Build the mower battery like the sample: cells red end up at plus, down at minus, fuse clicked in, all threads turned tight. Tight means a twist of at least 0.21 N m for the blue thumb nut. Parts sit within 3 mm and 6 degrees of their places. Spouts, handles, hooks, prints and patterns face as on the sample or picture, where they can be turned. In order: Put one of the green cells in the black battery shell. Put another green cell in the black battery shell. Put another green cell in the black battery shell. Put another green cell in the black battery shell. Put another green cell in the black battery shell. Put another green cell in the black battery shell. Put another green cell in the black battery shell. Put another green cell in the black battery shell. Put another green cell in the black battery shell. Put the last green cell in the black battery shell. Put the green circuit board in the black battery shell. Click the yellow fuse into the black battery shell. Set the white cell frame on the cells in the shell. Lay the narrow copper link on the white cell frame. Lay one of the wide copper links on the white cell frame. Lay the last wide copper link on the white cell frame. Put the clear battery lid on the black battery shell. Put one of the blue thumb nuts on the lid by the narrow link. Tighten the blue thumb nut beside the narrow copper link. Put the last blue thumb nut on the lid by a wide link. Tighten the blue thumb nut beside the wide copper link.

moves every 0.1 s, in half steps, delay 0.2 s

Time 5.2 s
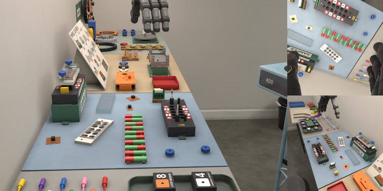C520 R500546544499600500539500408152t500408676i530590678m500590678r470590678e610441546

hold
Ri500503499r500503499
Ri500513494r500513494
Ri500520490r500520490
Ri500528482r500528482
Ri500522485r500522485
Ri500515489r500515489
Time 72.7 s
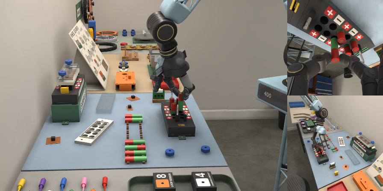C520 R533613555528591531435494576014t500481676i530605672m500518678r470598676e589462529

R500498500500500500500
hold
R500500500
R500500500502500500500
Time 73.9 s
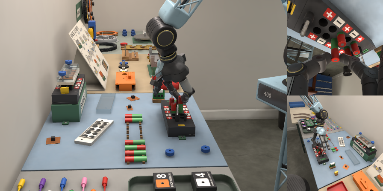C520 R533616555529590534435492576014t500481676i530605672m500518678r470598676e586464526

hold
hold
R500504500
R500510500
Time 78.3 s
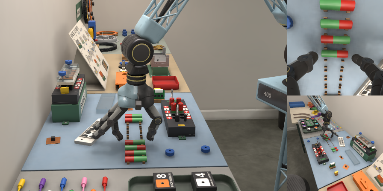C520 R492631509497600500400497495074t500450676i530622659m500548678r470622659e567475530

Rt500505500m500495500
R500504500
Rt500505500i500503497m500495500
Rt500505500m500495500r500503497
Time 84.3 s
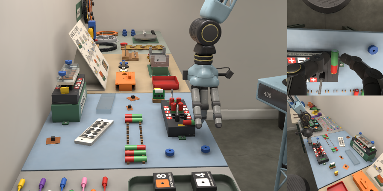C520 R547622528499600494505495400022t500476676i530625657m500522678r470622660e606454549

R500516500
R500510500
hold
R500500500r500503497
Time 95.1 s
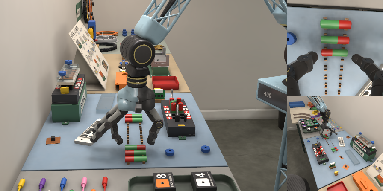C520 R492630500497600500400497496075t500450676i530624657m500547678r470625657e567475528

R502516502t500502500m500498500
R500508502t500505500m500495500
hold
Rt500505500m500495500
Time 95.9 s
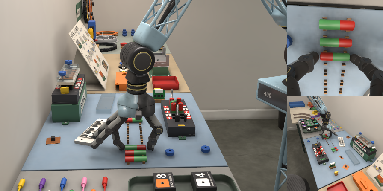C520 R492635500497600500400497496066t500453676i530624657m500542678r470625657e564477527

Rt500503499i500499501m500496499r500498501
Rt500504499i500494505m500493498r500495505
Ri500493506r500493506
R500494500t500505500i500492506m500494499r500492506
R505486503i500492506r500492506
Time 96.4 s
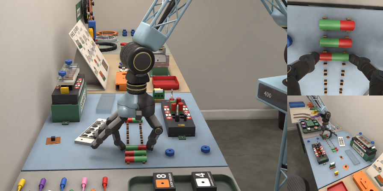C520 R492635500497600500400497496062t500454676i530623658m500539678r470623659e564477527

R516472515i500492506r500492506
R531460530i500493505r500492505
R552456548i500492505r500493504
R569460560
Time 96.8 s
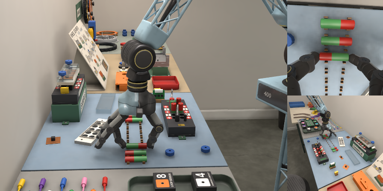C520 R493632501497600500400497496061t500455676i530613666m500539678r470614666e567475528

R580470570r500497502
R583478573
R578490572
R570498564
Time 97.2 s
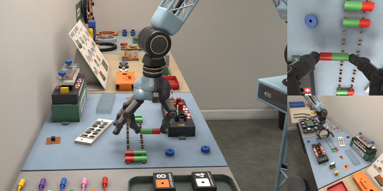C520 R506624512496600500400496496061t500455676i530606670m500539678r470606670e579466534

R554506547
R536510531
R518510514
R504508507t500503499m500495499
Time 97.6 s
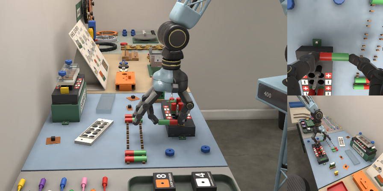C520 R520624525496600500400496496061t500455676i530606671m500539678r470605671e589461540

Rt500501500m500498500
Rt500499500m500501500
R500502500
Rt500499500m500501500
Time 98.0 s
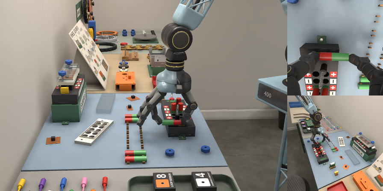C520 R522625527497600500400497496062t500455676i530606671m500539678r470605671e589461541

Rt500498500m500501500
Rt500495500m500503500
hold
Rt500495500
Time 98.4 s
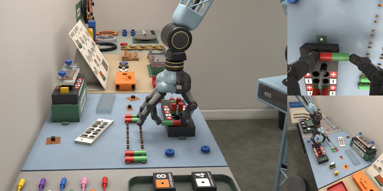C520 R522625527497600500400497496064t500454676i530606671m500542678r470605671e589461541

Rt500495501
R500498500
R500488500
R500474500t500499500i500501499r500501499
R500454500t500502499i500510494m500502500r500510493
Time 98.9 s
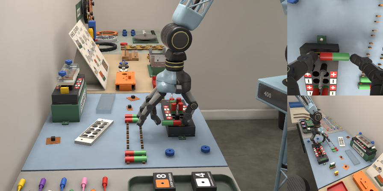C520 R522625527497600500400497496071t500449676i530606671m500544678r470605671e589461541

R500440500500498500500t500504499i500513491r500514490
R498436500500492500500i500513491r500515489
R498446498500480500500t500501500i500511491m500498500r500512491
R496466499500460500500t500504500m500494500
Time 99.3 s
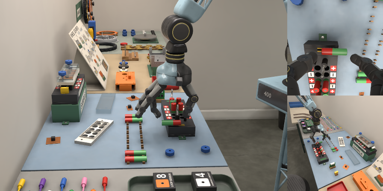C520 R522617527497600500400497495072t500450676i530613666m500545678r470612666e596458541

R492482500500440498500t500507500i500505496m500491500r500504497
R488492501502426498500t500510500m500489500
R488496501500422500500t500512500m500488500e489504523
R490498500500420500500t500512500m500488500
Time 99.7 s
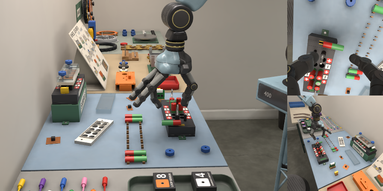C520 R521609527496600499405496470064t500453676i530624657m500540678r470624657e601456543

R490498502500420500500t500512500m500488500
R487498499500420500500t500512500m500495500
R487498499500422500500t500510500m500495500
R488496501500422500500t500502499i500499501m500495499r500498501
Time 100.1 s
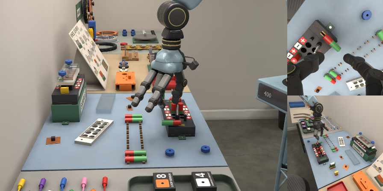C520 R519608527498600498435497424038t500466676i530625657m500527678r470625657e599456547

R490496500498424500500t500501500i500499500m500498500r500500499
R492498500496438501500t500502500m500499500r500501499
R494498501494456501500t500504499i500499500m500497499r500500501
R496498501496476499500t500501500i500503497m500500501r500501500
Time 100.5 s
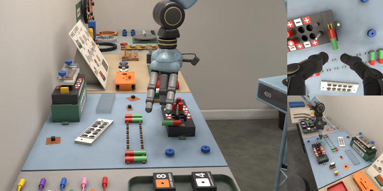C520 R517608527499600497484497401025t500473676i530624658m500521678r470623658e597457551

Rm500499500
R500500500500500500500t500503500i500504497m500496499r500497502
Rt500501501i500505496m500501500r500499500
Ri500505496r500501499
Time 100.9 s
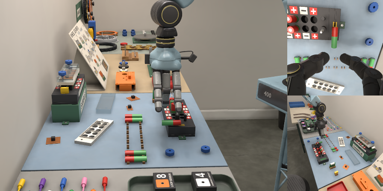C520 R516607527500600494505494400022t500475675i530619662m500521678r470625657e596458554

R500506500
R500518500
R500534500
R500548500500502500500
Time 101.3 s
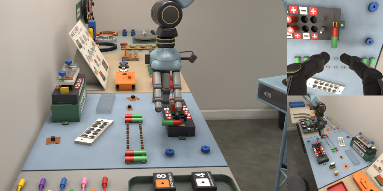C520 R516608527499600495505495400022t500476676i530624658m500521678r470625656e596458554

R500556498
R502558498
R502552500
R500542502
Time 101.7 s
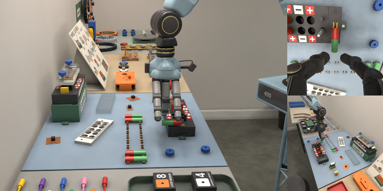C520 R516616527499600495504495400022t500476676i530625657m500521678r470625656e589461554

R500530500
R500520500
R500510500
R500504500
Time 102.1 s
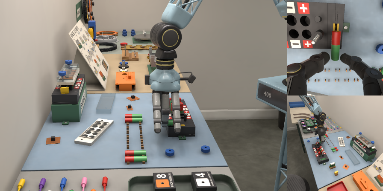C520 R516625527500600494504494400022t500476676i530625657m500521678r470625656e582464555

hold
Rt500503500m500498500
Rt500506500m500495500
hold
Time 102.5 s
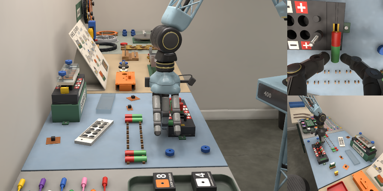C520 R516627527499600495504495400022t500476676i530625657m500521678r470625656e581465555

Rt500506500m500495500
Rt500502499m500497499r500499501
Ri500497502m500496498r500496503
Ri500496504r500495504
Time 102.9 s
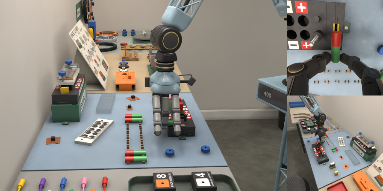C520 R516627527499600495504495400015t500481677i530625657m500519679r470625656e581465555

R500496500t500502499i500495504m500497499r500495504
R500490500i500495504r500495504
R502480500
R504474501i500497502
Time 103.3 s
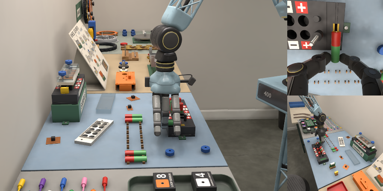C520 R516626527499600495504495400015t500480676i530620661m500518678r470620660e581465555

R504466501501500496500
R504460501500500492500
R504458499501500485500
R506456501499500480500
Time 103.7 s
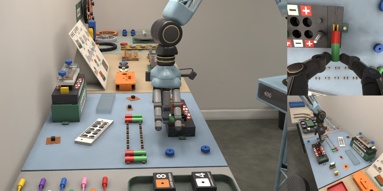C520 R517621527501600495504495400015t500480676i530616664m500518678r470617663e585463554

R504458499500502475500
R504462501500502475500
R504472499501500477500
R504482499500500484500
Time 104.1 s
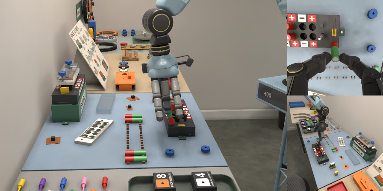C520 R518612527514599495502495400015t500480676i530616664m500518678r470617663e587462555

R500492500
hold
hold
hold
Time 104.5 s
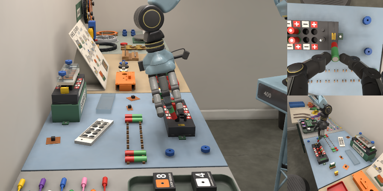C520 R519609527523597495502494400015t500480676i530616664m500518678r470617663e584463556

R499496506500510500500t500504499m500495498r500499501
R497492515501524504500t500506498i500495504m500491497r500494504
R498488527502546508500i500492505r500492505
R500484537503562512500t500506498i500492505m500490497r500492505
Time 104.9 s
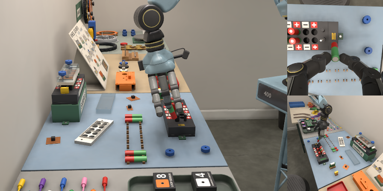C520 R518608528523597494498495400015t500480676i530616664m500518678r470617663e584463556

R504484546503574514500i500492505r500492505
R510486551506580515500i500492505r500492505
R514488550507582513500i500492505r500492505
R518490549511582512500i500492504r500492504
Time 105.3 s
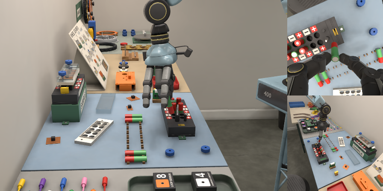C520 R518606535511599489455495411014t500481676i530607670m500517678r470607670e593459556

R519492547512580509500i500492504r500492504
R521492546514580507500
R521494545513576505500
R520496543513574505500
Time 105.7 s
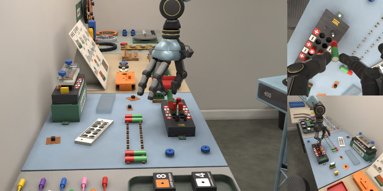C520 R521604545497600493414494449014t500481676i530597675m500517678r470598675e605455552

R521498538515572503500
R523498536515570501500
R523498536514570499500
R527500535514570497500
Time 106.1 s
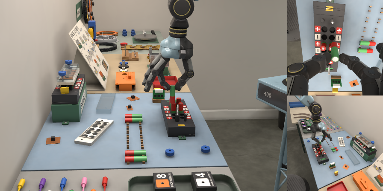C520 R526603554494600504400494498014t500481676i530595676m500517678r470596676e611453549

R528506531513568495500
R524516523511556495500
R518528514509542496500
R512538508505522497500e466510506
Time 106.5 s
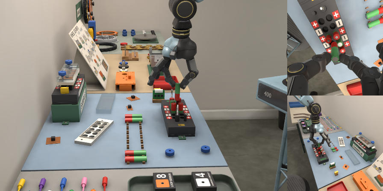C520 R531604561501599514410494544014t500481676i530595676m500517678r470596676e612453547

R504540501502508500500e465510508
R500532502500502500500
R500520500
R502510500
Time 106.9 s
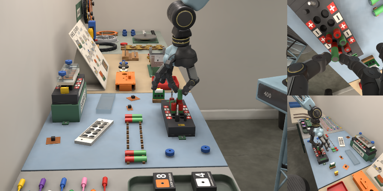C520 R533611562504599516417494556014t500481676i530595676m500517678r470596676e606454547

hold
hold
hold
R498500498
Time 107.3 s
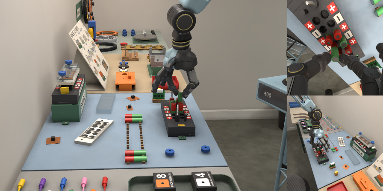C520 R533613562504599516417494556014t500481676i530595676m500517678r470596676e603455547

hold
R498504498502500500500
R500506498
R500508500
R500510500
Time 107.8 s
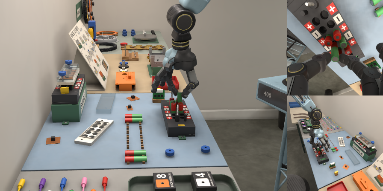C520 R533613562504598517417494556014t500481676i530595676m500517678r470596676e603455547

R500510500
R500508500
hold
R500500500
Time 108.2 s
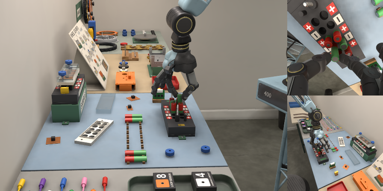C520 R533615562504598517417494556014t500481676i530595676m500517678r470596676e601456547

hold
hold
hold
R500504500
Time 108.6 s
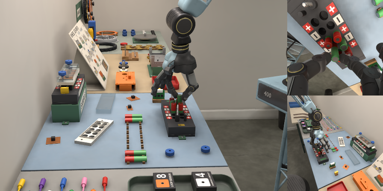C520 R533616562504598517417494556014t500481676i530595676m500517678r470596676e600456547

R500510500
R500512500
R500512500t500505498m500493497r500499500
Rt500502499m500498499
Rt500499500m500501500r500501500
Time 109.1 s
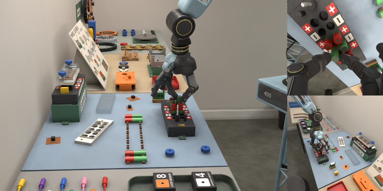C520 R533617562505598517417494556014t500481676i530595676m500517678r470596676e599456547

R500500500r500501500
Rt500499500
R500500500500500498500t500499500m500501500
Rt500497500m500503500
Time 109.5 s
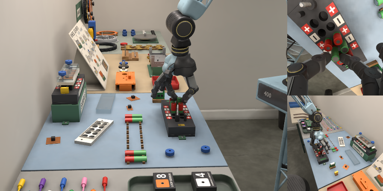C520 R533618562504598517417494556016t500480676i530595676m500519678r470596676e598457547

Rt500497500
Ri500511494m500501500r500511494
Ri500515492r500515492
R500498500i500515492r500514492
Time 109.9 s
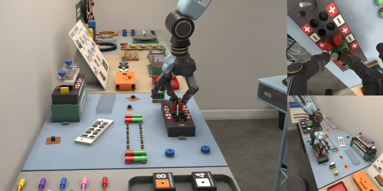C520 R533618562505598517417495556020t500477676i530595676m500521678r470596676e598457547

R500484500i500512493r500511493
R498470500i500510493r500510493
R485468497498494502500t500501500i500510492r500511492
R465478492497484503500t500499500i500509493m500501500r500509493
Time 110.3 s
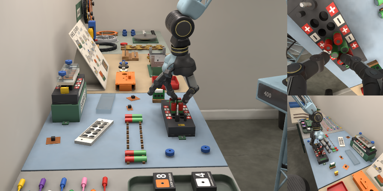C520 R533617562505598517417495556022t500476676i530611668m500521678r470611668e598457547

R431484485494472501500t500496500i500507494m500505500r500506495
R403488481490462502500t500492500m500508500r500504497
R384498477488456503500t500490500m500511500
R380516476486452503500t500488500i500504496m500511500r500501499
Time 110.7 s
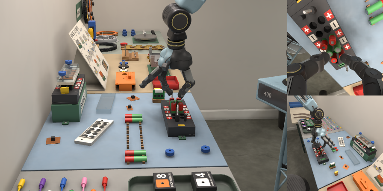C520 R526612560502599515412495548023t500475676i530623659m500522678r470622659e600456548

R382540476486452503500t500488500i500505496m500512500r500501499
R393560480486454501500t500487500m500512500
R421568485488460501500t500487499m500512499
R446566490490470502500t500489499i500501499m500510499e431548540
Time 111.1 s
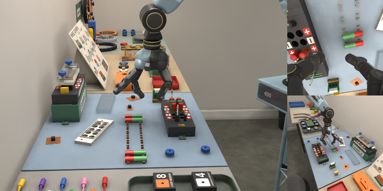C520 R502615555498600507402497518048t500464676i530622660m500535678r470623659e585463552

R474550496495482503500m500506500e460532530
R489530496
R500512498
hold
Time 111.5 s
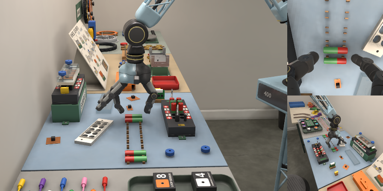C520 R490627553497600500400497496073t500451676i530625657m500547678r470623658e570472560

hold
hold
R500508500
R500516500500502500500
